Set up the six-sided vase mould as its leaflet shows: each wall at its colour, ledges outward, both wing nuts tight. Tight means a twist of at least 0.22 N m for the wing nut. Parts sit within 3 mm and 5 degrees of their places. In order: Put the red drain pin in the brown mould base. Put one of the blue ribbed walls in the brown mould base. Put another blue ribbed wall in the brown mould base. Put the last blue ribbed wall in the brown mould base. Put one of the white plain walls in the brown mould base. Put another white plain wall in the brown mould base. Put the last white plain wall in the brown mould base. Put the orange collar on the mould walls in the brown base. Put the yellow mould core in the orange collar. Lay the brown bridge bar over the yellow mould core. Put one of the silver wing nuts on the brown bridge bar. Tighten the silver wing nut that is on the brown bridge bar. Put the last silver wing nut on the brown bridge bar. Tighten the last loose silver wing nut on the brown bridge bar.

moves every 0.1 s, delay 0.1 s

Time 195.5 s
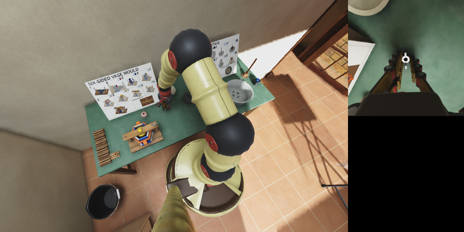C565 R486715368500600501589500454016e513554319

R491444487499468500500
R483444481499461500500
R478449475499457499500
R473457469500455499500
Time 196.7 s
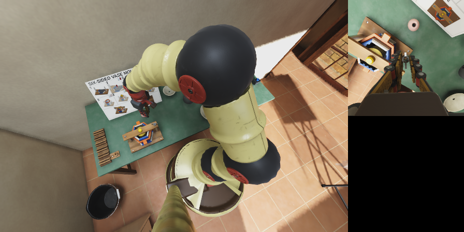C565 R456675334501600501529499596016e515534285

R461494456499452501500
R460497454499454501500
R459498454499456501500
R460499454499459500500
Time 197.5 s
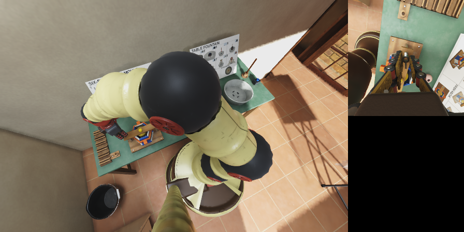C565 R427675303501600501430500571016e501537278

hold
R501498499
hold
hold
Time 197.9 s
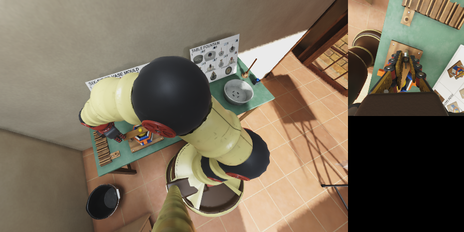C565 R426677301500600500427500568016e501537277

hold
R505503505
R509506510
R511509511
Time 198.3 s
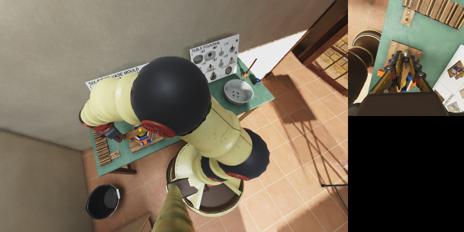C565 R427678303500600500427500568016e501538279

R509508509
R506508505
R503507501
R501506499
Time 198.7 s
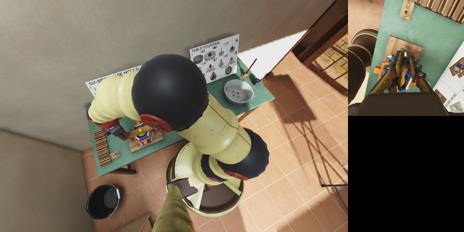C565 R429682306500600500427500568016e499539280

R501506499
hold
hold
R501503500500510500500
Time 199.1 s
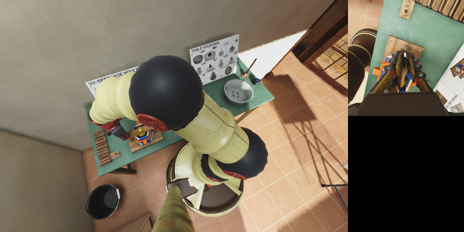C565 R429683306500600500427500568016e498540281

R501503500500521500500
R501503500500535500500
R501503500500544500500
R501503500500550500500
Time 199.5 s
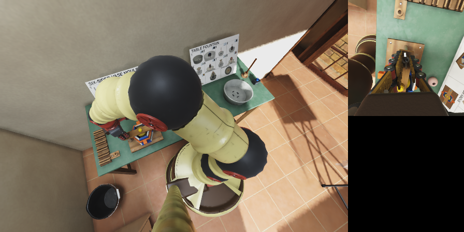C565 R429683306500600500453500588016e498540281

R501503500500551500500
R501503500500551500500
R501503500500551501500
R501503500500551501500
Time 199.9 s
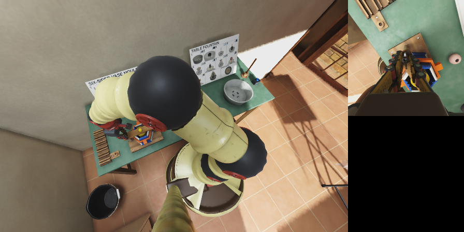C565 R429683306501600500520500598016e498540281

R501503500500550501500
R501503501500542500500
R501502501500531500500
R501499501500518500500
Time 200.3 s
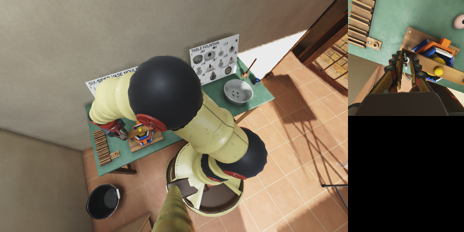C565 R429683306500600500573500568016e497540281

R502495501
hold
R502494501
hold
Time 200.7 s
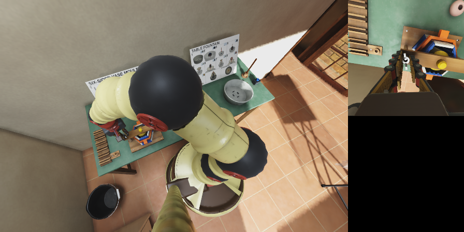C565 R430683306501600500580500560016e499539281

hold
R502498499
R502498499500500500500
hold
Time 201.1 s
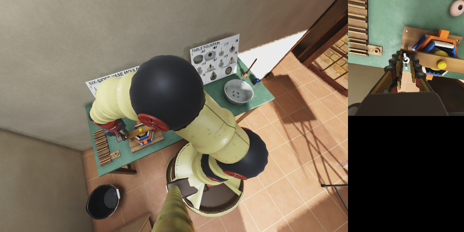C565 R430683306500600500580500560016e500539280

hold
R501498499
hold
hold
hold
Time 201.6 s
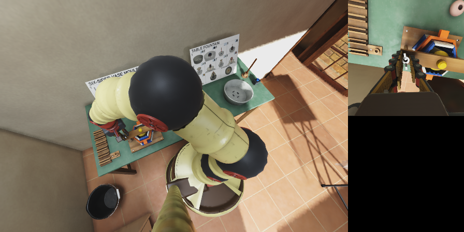C565 R429683305501600500580500560016e499540280

R501498499500500500514
R501498499500500500509
hold
hold
hold
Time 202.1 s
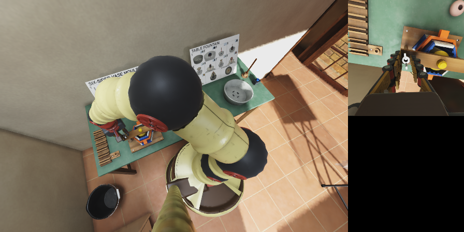C565 R429683305501600500580500560025e499540280

hold
R502497500
R502490500
R502483501501500501476
R501482500
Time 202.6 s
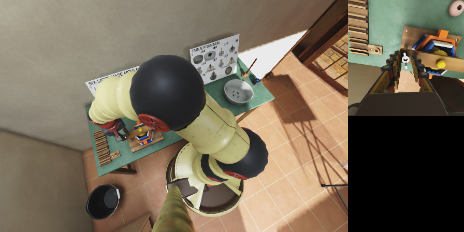C565 R430680306500600500580500560025e501538280

R500486498
R495491495
R492496493
R491499491
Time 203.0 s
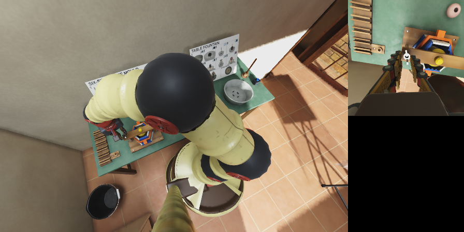C565 R427677304500600501580500560013e501537279

R492500491
R495502493
R498506496
R500508498
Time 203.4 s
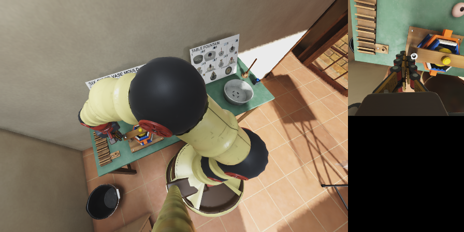C565 R425679302500600501580499560000e499538278

R499508501
R494504510
R491501520
R499498530
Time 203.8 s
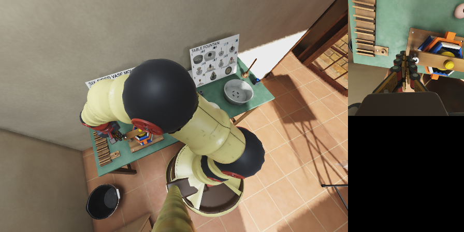C565 R422681306500600500580500560000e495541281

R512499532
R524498522
R529498506
R527498487
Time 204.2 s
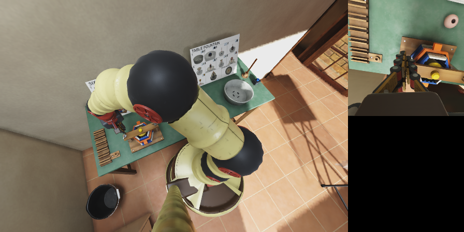C565 R429681314500600500580500560000e500540283

R522498474
R521499470
R520499471
R509499473
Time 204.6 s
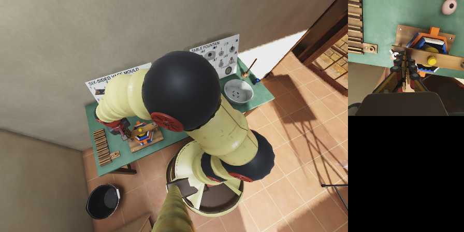C565 R436681306500600501580500560000e504537280

R494498475
R476499482
R466499492
R467499506
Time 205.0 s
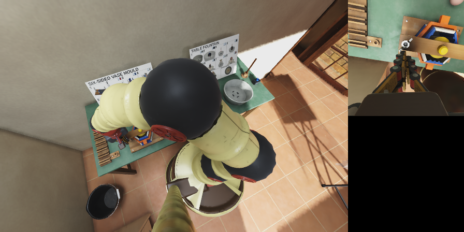C565 R430681298500600501580499560000e500538276

R476498517
R485498524
R491497528
R502498532
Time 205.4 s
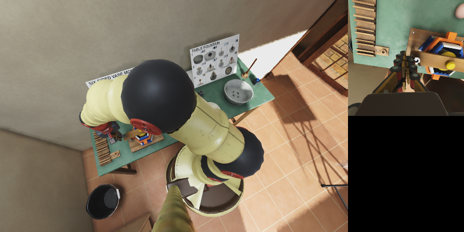C565 R422681306500600500580500560000e495541281

R514499532
R525499521
R529498504
R527498485
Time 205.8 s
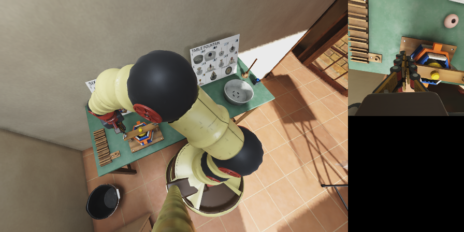C565 R430682314500600500580501560000e500540283

R522498473
R522499470
R520499472
R507499473
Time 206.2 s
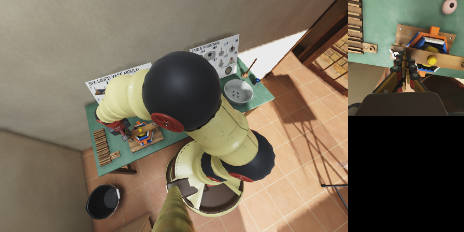C565 R438682305500600501580500560000e506536278

R491499475
R474499483
R466499494
R468498507
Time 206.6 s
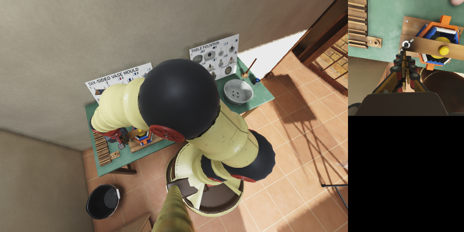C565 R430682298500600501580499560000e500538277

R476499518
R486498525
R490498525
R495498516
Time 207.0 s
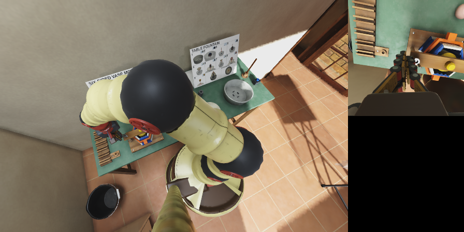C565 R422682306500600500580500560000e495541281

hold
R501498499
hold
hold
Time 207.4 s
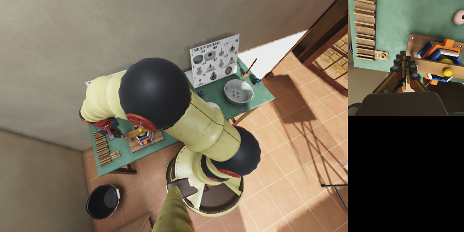C565 R421682307500600500580500560000e495541281

R506499509
R514499523
R523499524
R528498511
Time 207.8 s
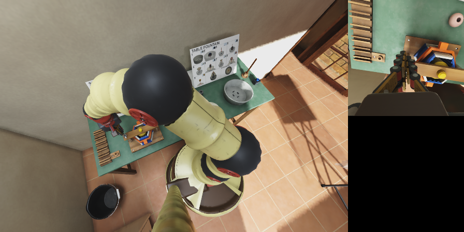C565 R426682314500600500580500560000e497541284

R528498492
R523498477
R521498470
R522499471
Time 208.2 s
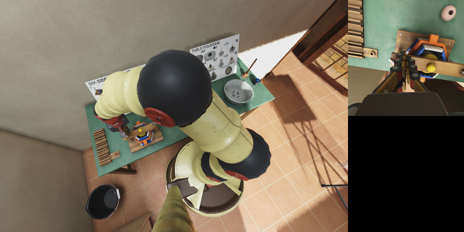C565 R435682308500600501580500560000e503538280

R513498473
R498499474
R479499480
R467499489
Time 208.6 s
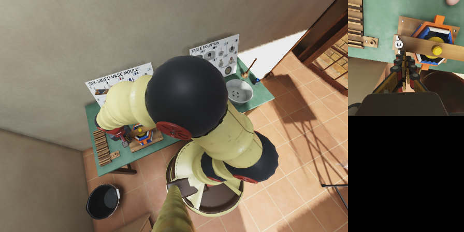C565 R434682298500600501580499560000e503537276

R466499502
R473498514
R483498523
R489498527
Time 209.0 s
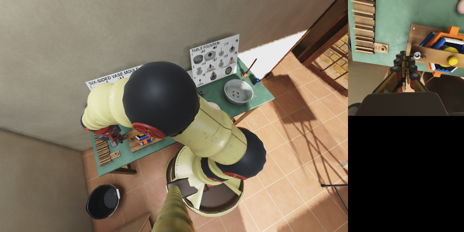C565 R425682301501600501580499560000e497540278

R498498531
R512499533
R523499525
R528498508
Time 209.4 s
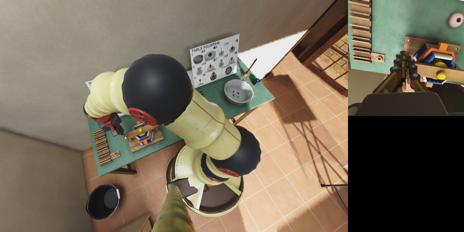C565 R426682314500600500580500560000e497541284

R528498490
R523498476
R521499470
R522499470
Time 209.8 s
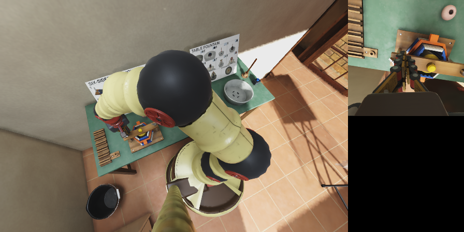C565 R435682308499600501580500560000e503538280

R512499473
R496499474
R478499480
R467499490
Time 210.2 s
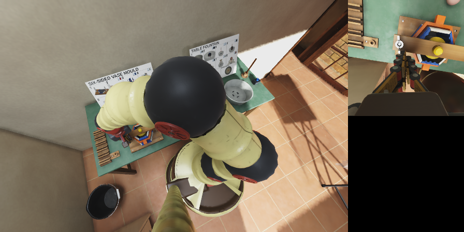C565 R434683298500600501580499560000e503537276

R466498504499500500500
R474498515
R484498523
R490498528
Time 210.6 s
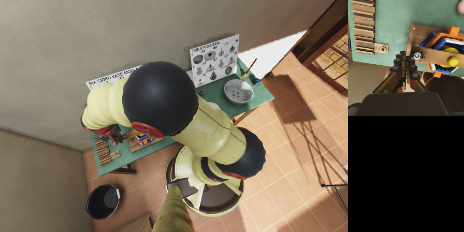C565 R425683301501600500580499560000e497540278

R499498531
R513499533
R524499524
R528498506
